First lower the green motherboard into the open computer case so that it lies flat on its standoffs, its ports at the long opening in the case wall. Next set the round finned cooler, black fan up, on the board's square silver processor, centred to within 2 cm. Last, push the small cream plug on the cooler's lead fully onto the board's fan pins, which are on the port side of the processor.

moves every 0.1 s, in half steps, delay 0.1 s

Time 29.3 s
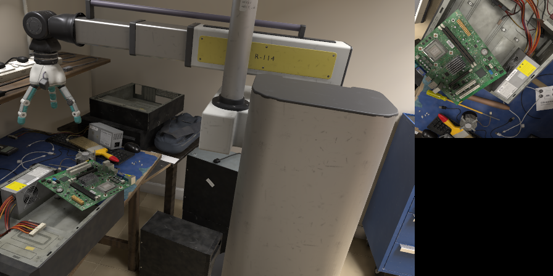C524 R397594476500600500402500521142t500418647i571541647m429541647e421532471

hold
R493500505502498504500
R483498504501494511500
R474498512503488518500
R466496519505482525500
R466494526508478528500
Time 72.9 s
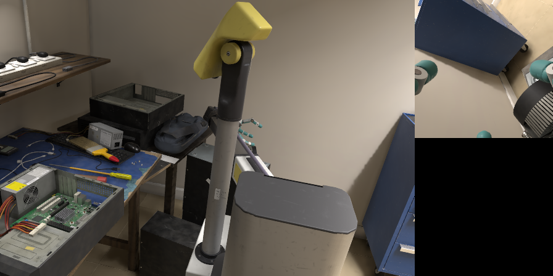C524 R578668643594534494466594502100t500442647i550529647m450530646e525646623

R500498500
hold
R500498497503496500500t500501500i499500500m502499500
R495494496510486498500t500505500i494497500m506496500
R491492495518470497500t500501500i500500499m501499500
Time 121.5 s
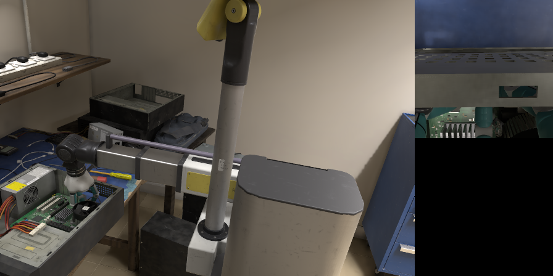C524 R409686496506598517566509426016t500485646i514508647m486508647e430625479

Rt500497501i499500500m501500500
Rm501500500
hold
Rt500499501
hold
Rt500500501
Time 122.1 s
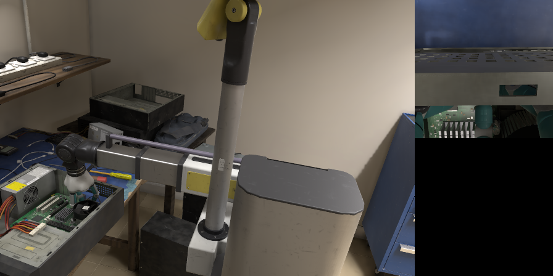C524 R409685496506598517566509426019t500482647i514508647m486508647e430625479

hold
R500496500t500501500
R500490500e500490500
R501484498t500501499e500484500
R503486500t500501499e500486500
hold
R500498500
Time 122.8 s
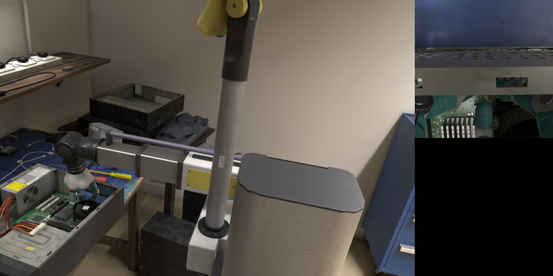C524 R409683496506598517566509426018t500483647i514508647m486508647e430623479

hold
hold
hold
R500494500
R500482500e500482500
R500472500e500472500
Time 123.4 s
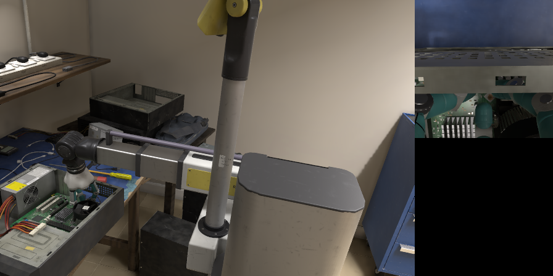C524 R409683496506598517566509426017t500483647i514508647m486508647e430622479

R500470500e500472500
R500482500
hold
hold
Rt500501500i499499500m501499500
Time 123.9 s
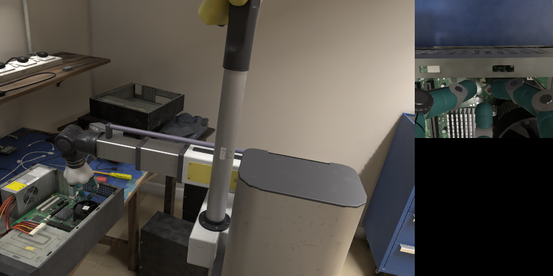C524 R409678496506598517566509426017t500483647i514508647m486508647e430617479

R500500503t500502499i497498499m503498499
R502500504t500506497i492495496m508495496
R502500504t500501500i499499500m501500500
Rt500504499i495497498m505497498
Rt500507497i491495495m509495495
Rt500499501i501501501m499500501
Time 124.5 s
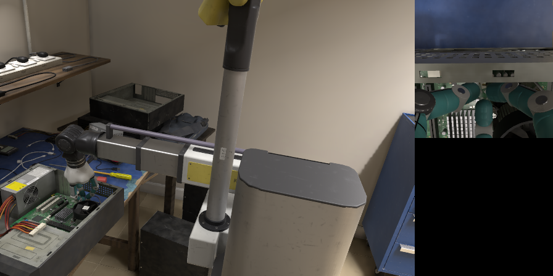C524 R409678496506598517566509426008t500487645i510505645m490506645e430617479

Ri505503503m495503503
Ri506504503
R502504501
R502516501e500516500
R500530500e500530500
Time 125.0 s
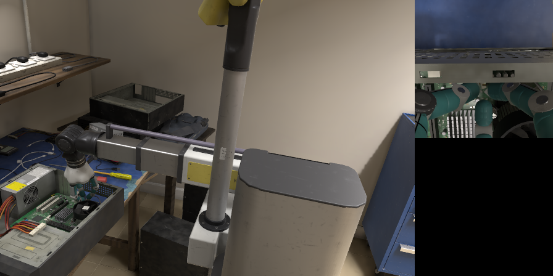C524 R410678496506598517566509426012t500486646i512507646m488507647e430618480

R500534500e498534499
R500524500e498526499
hold
hold
hold
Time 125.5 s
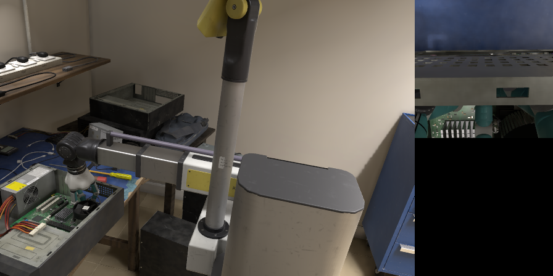C524 R410684496506598517566509426013t500486646i513507647m488507647e430623480

hold
hold
hold
Rt500501500i499500500m501500500
Rt500504500i496498500m504498500
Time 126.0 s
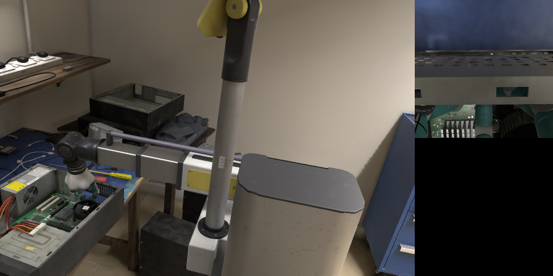C524 R410684496506598517566509426013t500486646i513507647m488507647e430623480

Rt500505500m505497500
Rt500505500i496497500m505497500
Rt500505500i495497500m505497500
Rt500505500i495497499m505497499
R500500500t500505500i494497499m506496499
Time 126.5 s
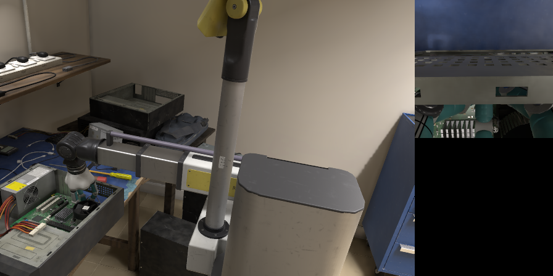C524 R410684496506598517566509426003t500491647i509505647m492505647e430623480

Rt500506499i494497499m507496499
Rt500507499i498499499
Rt500507496i492496495m508495495
Rt500513493i485492491m515492490
Rt500517490i478488486m521488485
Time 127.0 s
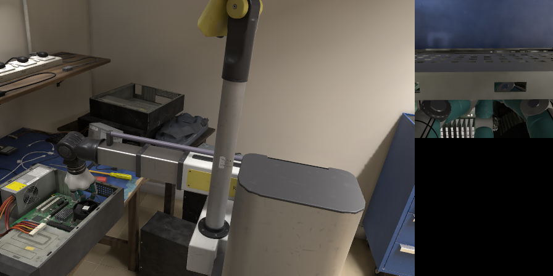C524 R410684496506598517566509426000t500494649i509505648m494504649e430623479

hold
hold
R502502501
R502510501e500510500
R503516503e500516500
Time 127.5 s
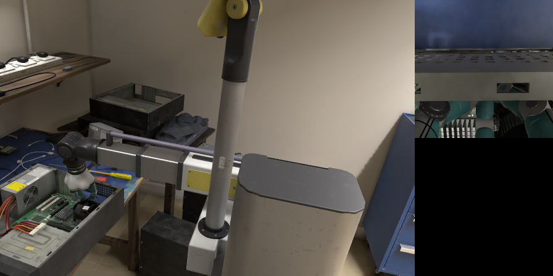C524 R409684496506598517566509426000t500494648i507503648m495504648e430623479

R502516504e500516503
R496504502500500500500e500500500
R496502502t500513494i485494492m514491492
Rt500510496i489496495m509493495
hold
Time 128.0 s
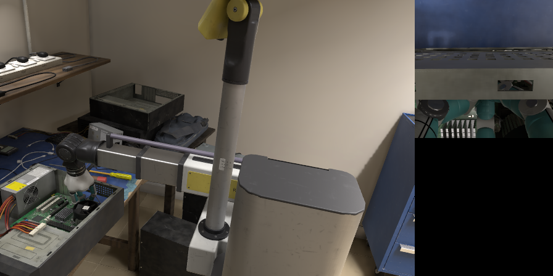C524 R409685496505598518566510426000t500494647i507502647m496504647e430625478

R497504503
Rt500509496i489496495m509493495
Rt500506497i493498496m505495496
Rt500498498i499502498m498499498
Rt500493499i504505499m492502499
Rt500492499i505505500m492503500
Rt500491501i505506501m491503501
Rt500493501i504504502m495502501
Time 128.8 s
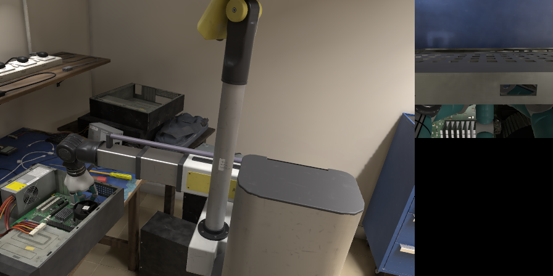C524 R409685496505598518566510426006t500489646i511505645m491506646e430625479

Rt500498501m499501501
Rt500501500
Rt500502500i499499500
Rm501499500
hold
hold
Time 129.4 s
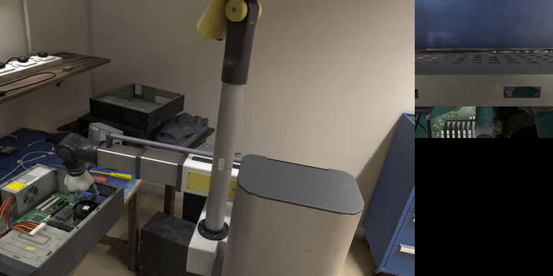C524 R409685496505598517566510426014t500485646i513508647m488507647e430625479

R500496500
R500484500e498484499
R500468500e498468499
R501456498e498458499
R501456498e500458500
R500470500e500470500
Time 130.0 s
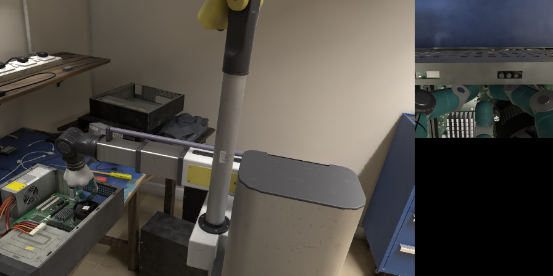C524 R409679496505598517566510426013t500485646i513508647m488507647e430619479

hold
hold
hold
hold
hold
R500492500e500492500
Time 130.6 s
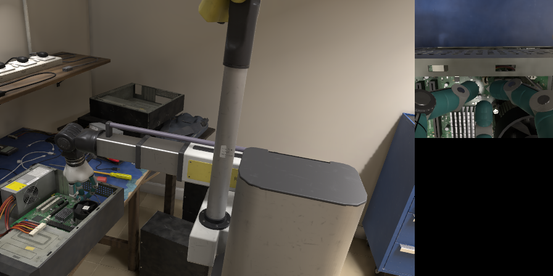C524 R409676496505598517566510426013t500485646i513508647m488507647e430616479

R500480500e500480500
R500464500e498466499
R501450498e498456499
R501438498e498452496
R500438500e498452496
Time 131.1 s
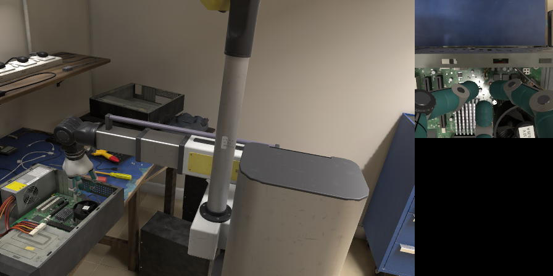C524 R409669496505598518566510426013t500485646i513508647m488507647e430610479

R500440500e498452499
R500440500e497452500
R500440500e500452500
R500440500e497452500
R500440500e500452500
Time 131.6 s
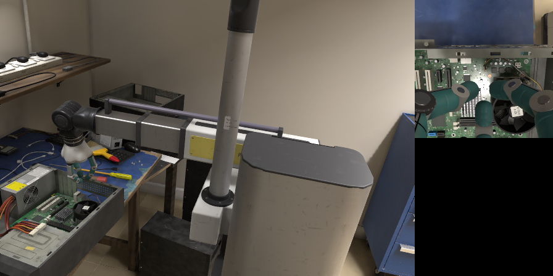C524 R409656496505598518566510426013t500485646i513508647m488507647e429597478

R502440501e500452500
R500448500e500452503
R500464500e501462506
hold
R500498500
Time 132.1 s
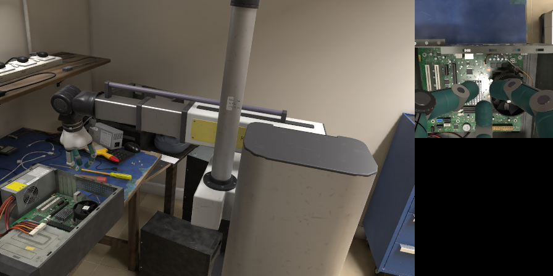C524 R409645496505598517566510426013t500485646i513508647m488507647e430585479

hold
hold
hold
hold
hold
